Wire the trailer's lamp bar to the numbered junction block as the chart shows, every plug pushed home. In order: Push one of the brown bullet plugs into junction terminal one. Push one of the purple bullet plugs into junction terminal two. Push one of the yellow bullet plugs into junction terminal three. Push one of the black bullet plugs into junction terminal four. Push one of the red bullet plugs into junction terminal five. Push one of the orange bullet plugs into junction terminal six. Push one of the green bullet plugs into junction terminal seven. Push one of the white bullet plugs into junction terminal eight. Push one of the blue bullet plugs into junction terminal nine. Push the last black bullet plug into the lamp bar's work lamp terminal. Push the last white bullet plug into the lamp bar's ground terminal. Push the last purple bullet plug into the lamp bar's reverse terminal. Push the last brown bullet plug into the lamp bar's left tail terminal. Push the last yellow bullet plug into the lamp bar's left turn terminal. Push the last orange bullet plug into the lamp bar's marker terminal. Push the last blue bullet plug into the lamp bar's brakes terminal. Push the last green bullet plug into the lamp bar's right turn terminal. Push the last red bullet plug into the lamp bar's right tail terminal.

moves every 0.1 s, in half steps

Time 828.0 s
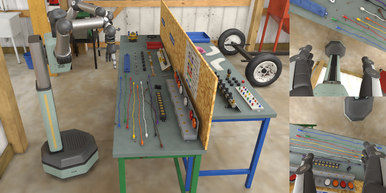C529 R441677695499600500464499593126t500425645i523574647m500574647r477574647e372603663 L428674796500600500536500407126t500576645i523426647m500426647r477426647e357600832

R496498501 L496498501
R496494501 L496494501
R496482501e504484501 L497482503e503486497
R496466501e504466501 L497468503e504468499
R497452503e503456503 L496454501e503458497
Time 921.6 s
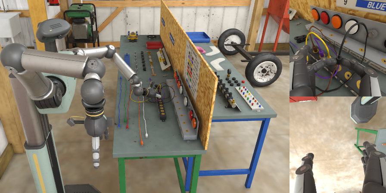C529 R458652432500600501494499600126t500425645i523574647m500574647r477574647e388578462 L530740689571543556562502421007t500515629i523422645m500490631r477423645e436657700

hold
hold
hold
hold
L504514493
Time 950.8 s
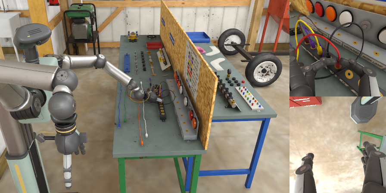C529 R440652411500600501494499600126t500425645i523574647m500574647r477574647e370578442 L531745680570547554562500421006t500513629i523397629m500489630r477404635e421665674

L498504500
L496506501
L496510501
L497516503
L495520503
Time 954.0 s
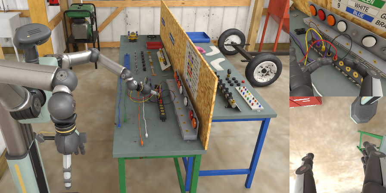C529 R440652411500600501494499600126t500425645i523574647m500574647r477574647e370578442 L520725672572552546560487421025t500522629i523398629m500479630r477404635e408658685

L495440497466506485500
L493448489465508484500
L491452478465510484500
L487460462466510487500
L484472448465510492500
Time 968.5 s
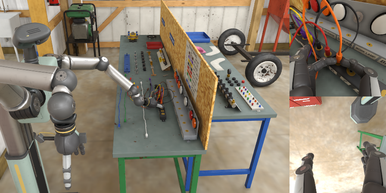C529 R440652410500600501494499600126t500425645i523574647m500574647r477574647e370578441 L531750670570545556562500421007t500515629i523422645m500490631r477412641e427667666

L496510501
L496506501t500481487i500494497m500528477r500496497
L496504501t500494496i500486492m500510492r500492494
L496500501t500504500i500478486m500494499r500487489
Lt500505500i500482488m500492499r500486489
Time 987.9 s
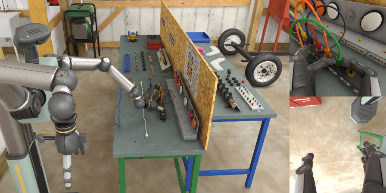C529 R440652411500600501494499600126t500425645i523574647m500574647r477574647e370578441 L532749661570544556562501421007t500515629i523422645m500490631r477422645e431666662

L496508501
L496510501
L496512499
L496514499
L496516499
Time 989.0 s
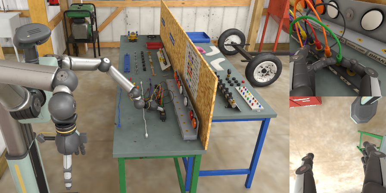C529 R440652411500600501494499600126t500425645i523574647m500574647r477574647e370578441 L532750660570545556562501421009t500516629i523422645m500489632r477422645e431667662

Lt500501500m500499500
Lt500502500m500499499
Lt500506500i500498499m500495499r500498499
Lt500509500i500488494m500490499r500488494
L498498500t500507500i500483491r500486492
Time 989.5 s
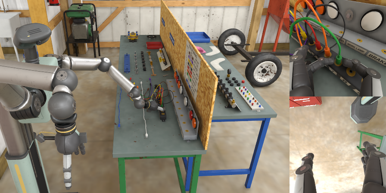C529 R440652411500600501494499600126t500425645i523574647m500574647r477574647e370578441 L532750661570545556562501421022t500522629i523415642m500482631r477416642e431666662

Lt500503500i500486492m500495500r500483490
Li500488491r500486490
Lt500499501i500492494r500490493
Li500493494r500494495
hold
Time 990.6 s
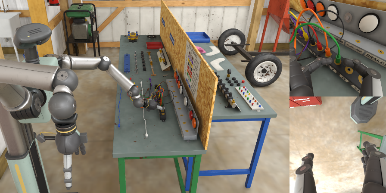C529 R440652411500600501494499600126t500425645i523574647m500574647r477574647e370578441 L530745659570545555562501421025t500522629i523398629m500479631r477400631e430665664

L453432466496500499500
L448426463490502500500r500498498
L464422478477504499500
L482424494467506498500
L492428500463508492500
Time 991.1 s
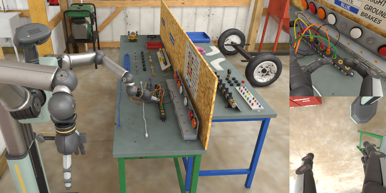C529 R440652411500600501494499600126t500425645i523574647m500574647r477574647e370578441 L521726652573553543558484420025t500522629i523397629m500479631r477397629e420659676

L493434497463510490500
L491444488465512490500
L490450476465512490500
L485460462466514494500
L481472447465514498500
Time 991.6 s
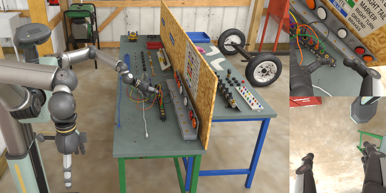C529 R440652411500600501494499600126t500425645i523574647m500574647r477574647e370578441 L519713645580557516548454425025t500522629i523397629m500479631r477397629e407654687

L479486435465514506500
L477494429466512512500
L477498427467512516500
L477498427467510518500
L477498429470508521500
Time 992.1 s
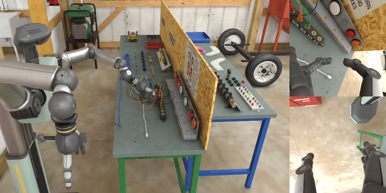C529 R440652411500600501494499600126t500425645i523574647m500574647r477574647e370578441 L513712625572568488548438438025t500522629i523397629m500479631r477397629e406653687

L478498431471508525500
L480496433471506527500
L480496433473504527500
L481498435476502528500
L481498435477502532500
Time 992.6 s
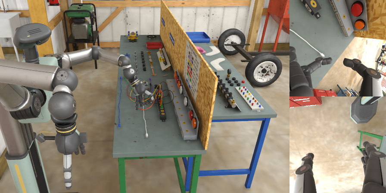C529 R440652411500600501494499600126t500425645i523574647m500574647r477574647e370578441 L507712606553579467563438452025t500522629i523397629m500479631r477397629e414653682

L481498439479500534500
L482504441483498533500
L486514450485494532500
L488526458488492536500e543502455
L491536471490488535500e537502458
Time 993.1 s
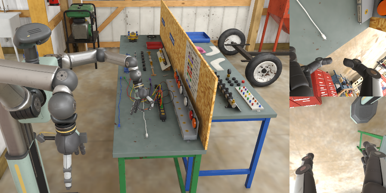C529 R440652411500600501494499600126t500425645i523574647m500574647r477574647e370578441 L503717591528586457582456464025t500522629i523397629m500479631r477397629e426653671

L495540481492486535500
L498540490496482534500
L499538494497480531500
L498536499499478531500
L498536499501478531500
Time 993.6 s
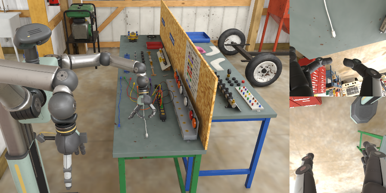C529 R440652411500600501494499600126t500425645i523574647m500574647r477574647e370578442 L503728588508590457597483483025t500522629i523397629m500479631r477397629e434655660

L500536500499478529500
L500542500497476530500
L500548502494476528500
L499556502493478524500e518514463
L499556502495486515500
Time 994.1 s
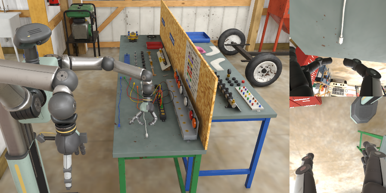C529 R440652411500600501494499600126t500425645i523574647m500574647r477574647e370578441 L503741588494589454600508503025t500522629i523397629m500479631r477397629e439659650

L499546502496492507500
L496526501
L497508503
hold
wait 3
L497498503
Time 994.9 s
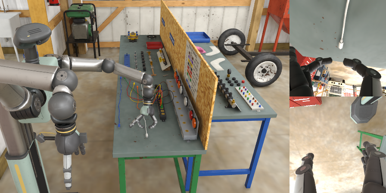C529 R440652411500600501494499600126t500425645i523574647m500574647r477574647e370578441 L503746588494588452599510506025t500522629i523397629m500479631r477397629e440662648

hold
hold
L497520503
L499542504
L499554502
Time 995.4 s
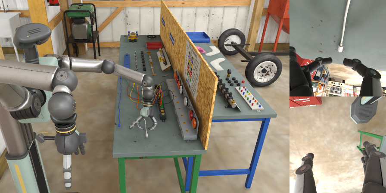C529 R440652411500600501494499600126t500425645i523574647m500574647r477574647e370578441 L503751589494588453599510506025t500522629i523397629m500479631r477397629e440664646

L498550500500498498500
L498540500
L497528503
L497514503
hold
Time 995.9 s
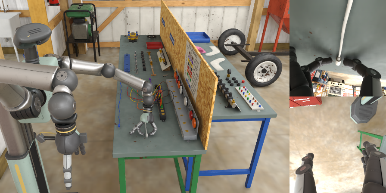C529 R440652411500600501494499600126t500425645i523574647m500574647r477574647e370578441 L503761589495588452599509506025t500522629i523397629m500479631r477397629e440669644

hold
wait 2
L498500499t500499500m500502500
L497500497t500496500m500505500
L497502495m500505500
L497502495t500496501m500505500
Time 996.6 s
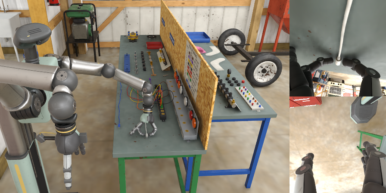C529 R440652411500600501494499600126t500425645i523574647m500574647r477574647e370578441 L503761588495588452599509506019t500519628i523397629m500483631r477397629e440669643

Lt500497501m500505500
L496500499m500505500
Lt500497501m500505500
Lt500497500m500505499
L496498501t500497498i500501501m500507496r500501501
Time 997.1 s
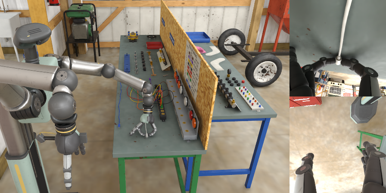C529 R440652411500600501494499600126t500425645i523574647m500574647r477574647e370578441 L503761587495588452599509506010t500516629i523397629m500488631r477397629e440669643

L496494501t500489492i500504504m500520485r500505504
L497484503t500481486i500506505m500529474r500506505
L497474503t500485489i500506505m500525480r500506505
L497466503t500486492i500506505m500522485r500506505
L496460501t500490494i500506505m500518489r500506505
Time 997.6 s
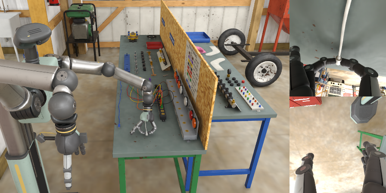C529 R440652411500600501494499600126t500425645i523574647m500574647r477574647e370578441 L503756587495588453599509506008t500515628i523404634m500489630r477404635e440667645

L498452500i500507505r500507505
L496452501i500506504r500507504
L496466501
Li500504503r500505503
L499498502i500505503r500507504
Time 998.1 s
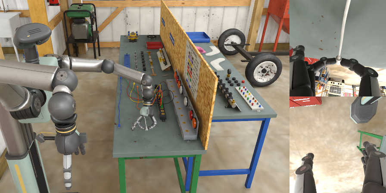C529 R440652411500600501494499600126t500425645i523574647m500574647r477574647e370578441 L503747587495588453599509506008t500515628i523411640m500489631r477413641e439663648

Li500503502r500507504
Li500500499r500504502
L497494503502502500500i500500499r500503501
L495472515505506495500i500501501
L496448528509512488500i500505503r500502501
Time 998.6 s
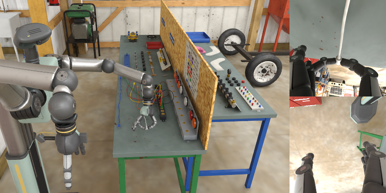C529 R440652411500600501494499600126t500425645i523574647m500574647r477574647e370578441 L503745588495589454600508504008t500515628i523414642m500489631r477421644e439662649

L496440536511518479500
L495444532510522473500i500500499r500502501
L495448530508522471500i500499499
L496452528508522471500i500501500
L496458528507520470500i500504502
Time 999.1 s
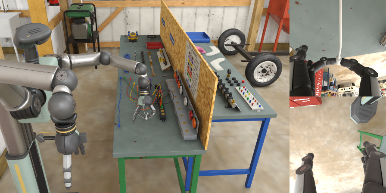C529 R440652411500600501494499600126t500425645i523574647m500574647r477574647e370578441 L503731597509592462598484485008t500515628i523417643m500489631r477422645e433653662

L496458528505520468500
L494458528507518470500t500488493i500503501m500520487
L497456530509516469500t500489494i500502501m500518488
L498454535511516467500
L499456541513514468500i500501500
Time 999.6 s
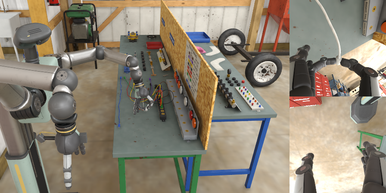C529 R440652411500600501494499600126t500425645i523574647m500574647r477574647e370578441 L503719605530589466585458467008t500515629i523422645m500490631r477422645e423649675

L501458547515510468500
L504464552517508467500
L507474558519504469500
L511482565522502470500
L518492568525500474500e472494521
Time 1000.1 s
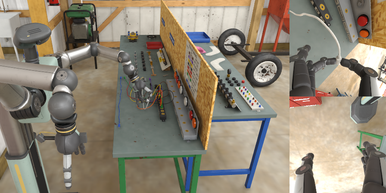C529 R440652411500600501494499600126t500425645i523574647m500574647r477574647e370578441 L506711620554581478567443453008t500515629i523423645m500490631r477422645e411647684

L521498565527498475500
L529498561529496477500
L535502560530496479500t500488492m500520486
L540502554532496480500t500489494m500518488
L543500550533494482500t500487492m500522485
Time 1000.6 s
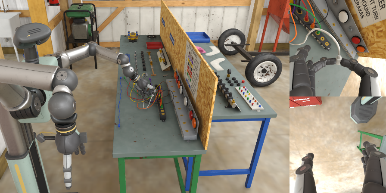C529 R440652411500600501494499600126t500425645i523574647m500574647r477574647e370578441 L515711637570571501557446438008t500515629i523423645m500490631r477422645e409647686

L547500544533494484500t500485490m500525481
L547506542536494485500t500487492m500522485r500501500
L546514537537492489500t500485490m500525481
L541524534535490494500t500483488m500528478
L533536525535492500500t500481486m500530474r500499500
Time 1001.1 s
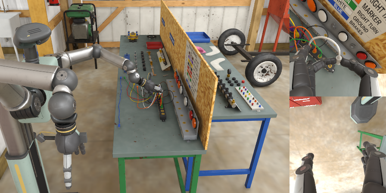C529 R440652411500600501494499600126t500425645i523574647m500574647r477574647e370578441 L528714649576559528556462426008t500515629i523423645m500490631r477424646e417650679

L523546517534492504500t500479484m500532470
L512552509535492508500t500476482m500535467
L505558505535492510500t500478484m500533471
L502562501534496506500t500476482m500535467
L500570500532498505500t500479484i500501501m500532471r500502500
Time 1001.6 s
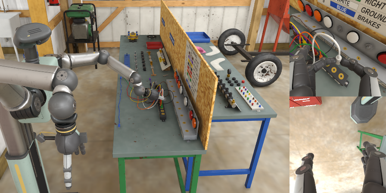C529 R440652411500600501494499600126t500425645i523574647m500574647r477574647e370578441 L532728652570551550562492422007t500514629i523423645m500490632r477422645e430656666

L498564500523500503500t500482487i500502501m500529476
L496556501512500499500t500485490i500505502m500524482r500504501
L497530503t500488492i500503501m500520486r500502501
L497510503i500500501r500500501
Li500498499r500498499
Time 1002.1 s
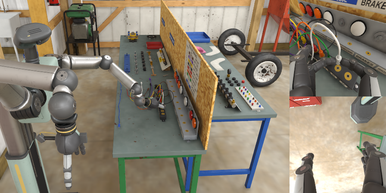C529 R440652411500600501494499600126t500425645i523574647m500574647r477574647e370578441 L533740652570545556562501422007t500515629i523426647m500490632r477425646e434661659

hold
L498500499
L497512497i500498499r500498499
L497526497
L498530499
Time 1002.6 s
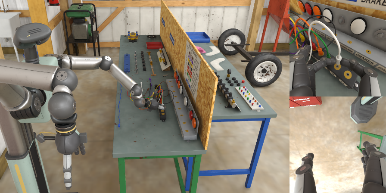C529 R440652411500600501494499600126t500425645i523574647m500574647r477574647e370578441 L532743651570545556562501421007t500515629i523424645m500490632r477423645e434663658

L498526500
L496520499
L496514501
L499510502
L499508502t500487491i500499500m500522484
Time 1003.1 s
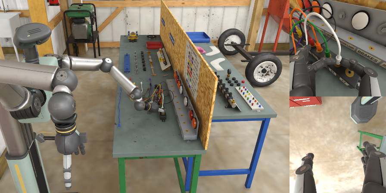C529 R440652411500600501494499600126t500425645i523574647m500574647r477574647e370578441 L532748651570545556562501422007t500515629i523423645m500490632r477423645e435665656

L496510501t500485490m500525481
L496510501t500483488m500528477
L498510500t500480486m500531473
Lt500479484m500533470
Lt500477482m500535466
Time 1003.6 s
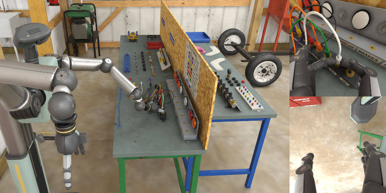C529 R440652411500600501494499600126t500425645i523574647m500574647r477574647e370578441 L532748651570545556562501422007t500514629i523422645m500489632r477423645e435665655

hold
hold
hold
hold
hold
L496508501
